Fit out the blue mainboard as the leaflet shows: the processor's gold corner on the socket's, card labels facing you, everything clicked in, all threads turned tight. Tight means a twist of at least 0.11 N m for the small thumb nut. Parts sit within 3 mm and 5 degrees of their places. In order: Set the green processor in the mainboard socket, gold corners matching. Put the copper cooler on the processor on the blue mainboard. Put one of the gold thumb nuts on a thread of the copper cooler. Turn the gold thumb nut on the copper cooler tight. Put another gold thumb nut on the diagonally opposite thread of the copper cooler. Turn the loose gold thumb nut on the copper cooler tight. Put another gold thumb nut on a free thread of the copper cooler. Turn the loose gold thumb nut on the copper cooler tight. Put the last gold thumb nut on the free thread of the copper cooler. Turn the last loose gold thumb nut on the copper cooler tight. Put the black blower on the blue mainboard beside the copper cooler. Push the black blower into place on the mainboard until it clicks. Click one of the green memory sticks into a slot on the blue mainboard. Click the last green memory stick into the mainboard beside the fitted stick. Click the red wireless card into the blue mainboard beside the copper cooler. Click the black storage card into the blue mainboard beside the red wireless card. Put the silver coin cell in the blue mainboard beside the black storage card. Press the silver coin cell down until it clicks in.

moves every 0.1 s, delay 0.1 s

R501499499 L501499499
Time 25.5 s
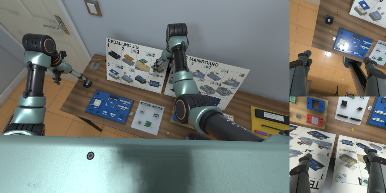C564 R532653368500600500400500502126t500425646i512574647m488574647e541605289 L410643341500600500600500498126t500575645i512426647m488426647e404613266

B498501497
B494503489
B489507478
B483511466
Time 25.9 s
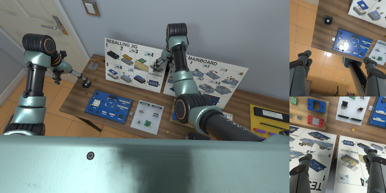C564 R532653368500600500400500502126t500425646i512574647m488574647e541605289 L410644341500600500600500498126t500575645i512426647m488426647e404612265

B477515455
B472518446
B468520439
B465522433
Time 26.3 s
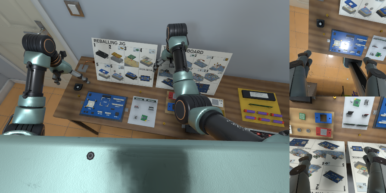C564 R532653367500600500400500502126t500425646i512574647m488574647e540605291 L410643341500600500600500498126t500575645i512426647m488426647e404612265

B462525425
B462526423
B461526422
B461527421
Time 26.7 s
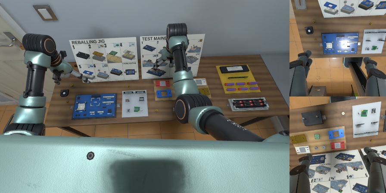C564 R532653368500600500400500502126t500425646i512574647m488574647e540605293 L410643341500600500600500498126t500575645i512426647m488426647e404613266

B461526422
B463525426
B465523431
B469521437
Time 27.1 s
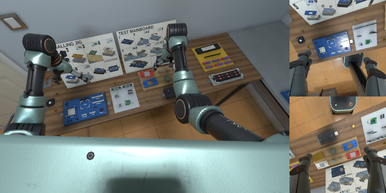C564 R532653368500600500400500502126t500425646i512574647m488574647e540605293 L410643341500600500600500498126t500575645i512426647m488426647e404613266

B473517446
R501500500 B477514455
B481511464
B487508475
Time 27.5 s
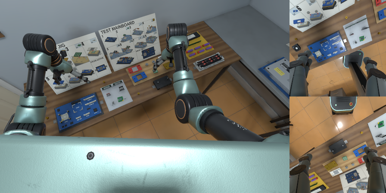C564 R533653368500600500400500502126t500425646i512574647m488574647e541605291 L410644342500600500600500498126t500575645i512426647m488426647e405613267

B493504486
hold
L501499500
hold
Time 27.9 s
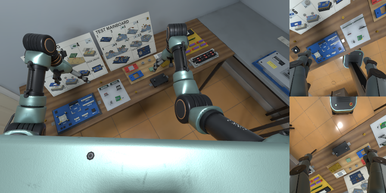C564 R533653368500600500400500502126t500425646i512574647m488574647e541605290 L410644342500600500600500498126t500575645i512426647m488426647e405613267

hold
hold
hold
hold
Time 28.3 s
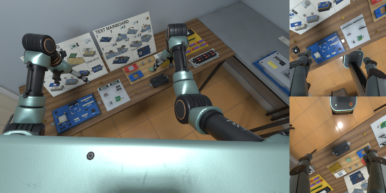C564 R532653368500600500400500502126t500425646i512574647m488574647e541605289 L410643341500600500600500498126t500575645i512426647m488426647e404612266

hold
hold
hold
R504500493 L503501499500502500500t500492500i500509500m500509500
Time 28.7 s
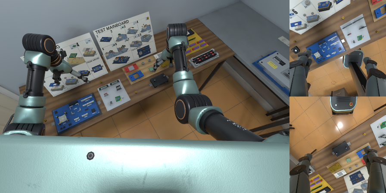C564 R532653368500600500400500502126t500425646i512574647m488574647e541605289 L410644341500600500600500498126t500575645i512426647m488426647e404613266

R507500487 L506505499500504500500t500488500i500512500m500512500
R508501486 L510511499500507500500t500489500i500511500m500511500
L513515500500509500500t500491500i500511500m500511500
L510510500500507500500t500493500i500511500m500511500
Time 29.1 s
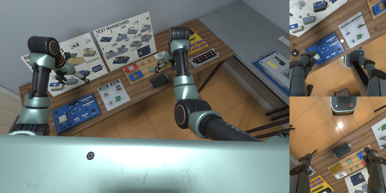C564 R535653364500600500400500502126t500425646i512574647m488574647e541608286 L413647341501600500599499490107t500563646i512438647m488438647e407614266

Lt500494500i500511500m500511500
L500499500t500494500i500511500m500511500
Lt500494500i500511500m500511500
Lt500493500i500511500m500511500
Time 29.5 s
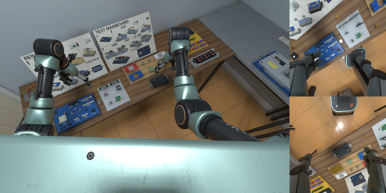C564 R535654364500600500400500502126t500425646i512574647m488574647e541608285 L414649342501600500599499485086t500555646i512452647m488452647e410616266

Lt500492500i500511500m500511500
R502499497 L501498498t500491500i500512500m500512500
R502498497 L502497498t500491500i500505500m500505500
Lt500491500i500505500m500505500
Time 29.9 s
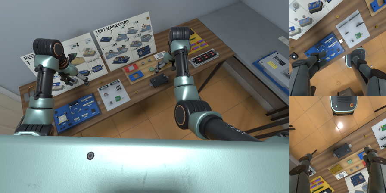C564 R535653364500600500400500502126t500425646i512574647m488574647e541608285 L414649342501600500599499486063t500545646i512465647m488465647e410616266

R501499498 Lt500490500
Lt500499499i500503499m500503499
Lt500496499i500506499m500506499
R503499498 L502501499t500498500i500501500m500501500
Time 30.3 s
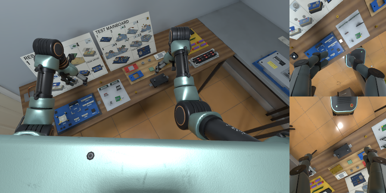C564 R535653363500600500400500502126t500425646i512574647m488574647e541608285 L415649342501600500599499486051t500538646i512469647m488469646e410616266

R508499496 L505505499501503501500t500495500i500502500m500502500
R516500493 L511512500501508501500t500499500i500498500m500498500
R526501488 L519522502500514500500t500497500
R537503483 L525532503500519500500t500498500
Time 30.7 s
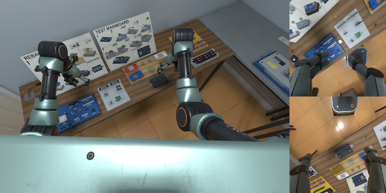C564 R540653362500600500400500502126t500425646i512574647m488574647e543610284 L418653342500600500597500478047t500534646i512470646m488470646e413617265

R545503481 L530538504500523500500
R547503478 L533542505501525500500
R545504474 L534544505501526500500
R538505470 L533544505501527501500
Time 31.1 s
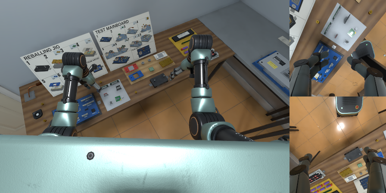C564 R558655353500600500400500502126t500425646i512574647m488574647e555616277 L430671345501600500584499446046t500532646i512469646m488469646e427622265

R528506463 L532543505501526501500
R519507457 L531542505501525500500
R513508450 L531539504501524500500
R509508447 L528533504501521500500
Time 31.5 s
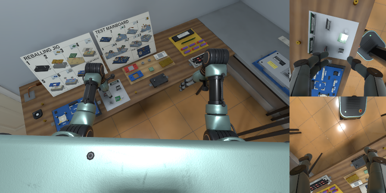C564 R569658337500600500400500502126t500425646i512574647m488574647e567623263 L444690347500600500557500418046t500532646i512469646m488469646e440622267

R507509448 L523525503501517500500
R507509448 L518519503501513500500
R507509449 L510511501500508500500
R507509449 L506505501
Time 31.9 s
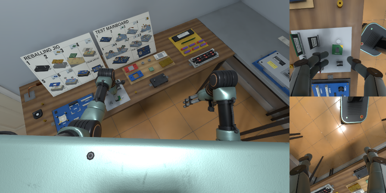C564 R572662315500600500400500502126t500425646i512574647m488574647e575626241 L453700349500600500537500407046t500532646i512469646m488469646e447620272

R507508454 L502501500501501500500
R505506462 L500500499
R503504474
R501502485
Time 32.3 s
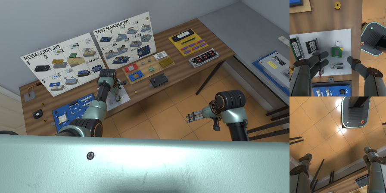C564 R575666298500600500400500502126t500425646i512574647m488574647e585621221 L454701350500600501535501406046t500532646i512469646m488469646e448620273

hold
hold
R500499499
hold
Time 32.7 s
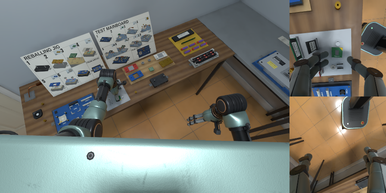C564 R575666295500600500400500502126t500425646i512574647m488574647e588620217 L454701350500600501535501406046t500532646i512469646m488469646e449620273

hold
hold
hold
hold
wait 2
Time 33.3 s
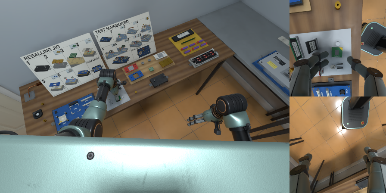C564 R575666295500600500400500502126t500425646i512574647m488574647e588619217 L454701350500600501535501406046t500532646i512469646m488469646e448620273

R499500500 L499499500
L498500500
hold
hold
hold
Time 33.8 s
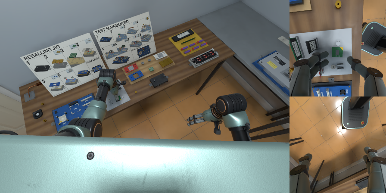C564 R575666295500600500400500502126t500425646i512574647m488574647e588620218 L453702350500600501535501406046t500532646i512469646m488469646e448620273

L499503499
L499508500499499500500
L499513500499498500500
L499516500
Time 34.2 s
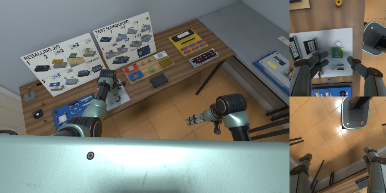C564 R575666295500600500400500502126t500425646i512574647m488574647e588620218 L453704350500600500536500407046t500532646i512469646m488469646e448619275

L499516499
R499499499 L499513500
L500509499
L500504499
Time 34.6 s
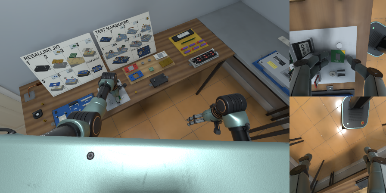C564 R575666295500600500400500502126t500425646i512574647m488574647e587620218 L453711350500600500537500407046t500532646i512469646m488469646e447617279

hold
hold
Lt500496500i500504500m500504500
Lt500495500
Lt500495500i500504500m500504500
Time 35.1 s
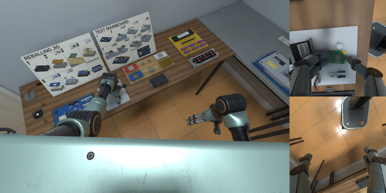C564 R575666295500600500400500502126t500425646i512574647m488574647e587620218 L453712350500600500537500407045t500531646i512470646m488470646e447617280

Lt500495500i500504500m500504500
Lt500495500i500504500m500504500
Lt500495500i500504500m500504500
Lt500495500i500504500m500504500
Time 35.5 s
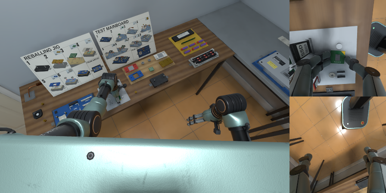C564 R575666295500600500400500502126t500425646i512574647m488574647e587620218 L453712350500600500537500407034t500526646i512475646m488475646e447617280

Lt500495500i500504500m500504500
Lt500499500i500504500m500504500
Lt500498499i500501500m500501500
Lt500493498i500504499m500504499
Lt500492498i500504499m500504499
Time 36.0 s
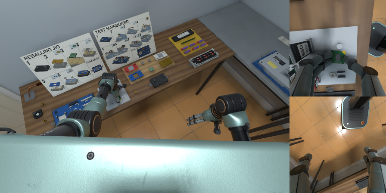C564 R575666295500600500400500502126t500425646i512574647m488574647e587620218 L453711350500600500537500407027t500523646i512478646m488478647e447617280

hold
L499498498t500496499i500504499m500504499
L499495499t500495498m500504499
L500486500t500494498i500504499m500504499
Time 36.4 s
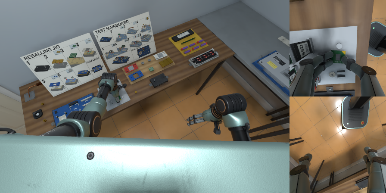C564 R575666295500600500400500502126t500425646i512574647m488574647e587620218 L453711350500600500537500407020t500518645i512481646m488481646e447617279

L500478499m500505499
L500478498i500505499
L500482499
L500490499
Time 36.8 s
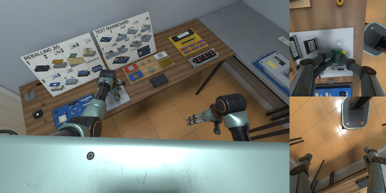C564 R575666295500600500400500502126t500425646i512574647m488574647e587620218 L453703350500600500537500407020t500518645i512481646m488481646e448619275

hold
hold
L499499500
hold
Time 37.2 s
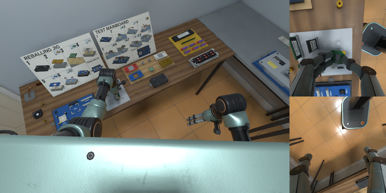C564 R575666295500600500400500502126t500425646i512574647m488574647e587620218 L453702350500600500537500407020t500518645i512481646m488481646e448619274

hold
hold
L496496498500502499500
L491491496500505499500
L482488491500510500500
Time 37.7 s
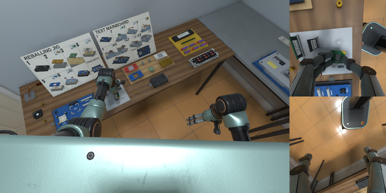C564 R575666295500600500400500502126t500425646i512574647m488574647e587620218 L452701350500600500535500406020t500518645i512481646m488481646e447620274

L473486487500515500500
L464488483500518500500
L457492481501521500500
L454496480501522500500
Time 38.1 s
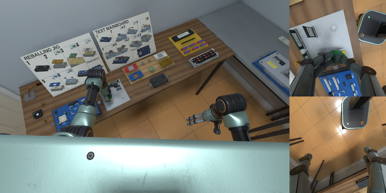C564 R575666295500600500400500502126t500425646i512574647m488574647e587620218 L439696344500600500512500401020t500518645i512481646m488481646e440623267

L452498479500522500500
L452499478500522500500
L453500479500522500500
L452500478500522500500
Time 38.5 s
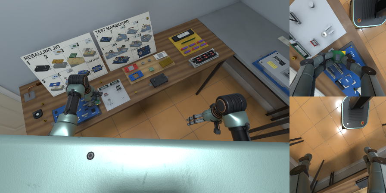C564 R575666295500600500400500502126t500425646i512574647m488574647e588620218 L419695335500600501479501402020t500518645i512481646m488481646e425623258

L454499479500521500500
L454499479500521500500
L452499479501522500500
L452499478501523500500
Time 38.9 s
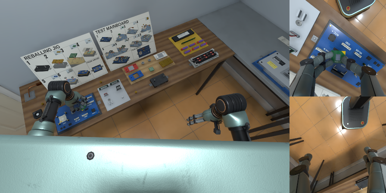C564 R575666295500600500400500502126t500425646i512574647m488574647e588620218 L399695327501600501449501414020t500518645i512481646m488481646e408619250

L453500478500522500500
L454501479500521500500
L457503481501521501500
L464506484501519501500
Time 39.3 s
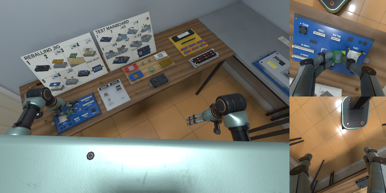C564 R575666296500600500400500502126t500425646i512574647m488574647e588620218 L379696318501600501424502435020t500518645i512481646m488481646e394611244

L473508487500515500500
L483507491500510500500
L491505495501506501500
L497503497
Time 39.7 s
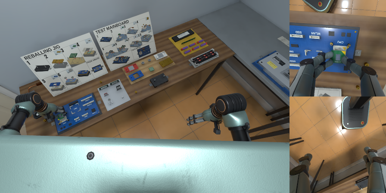C564 R575666296500600500400500502126t500425646i512574647m488574647e588620218 L369699313501600502413502451020t500518645i512481646m488481646e389607243

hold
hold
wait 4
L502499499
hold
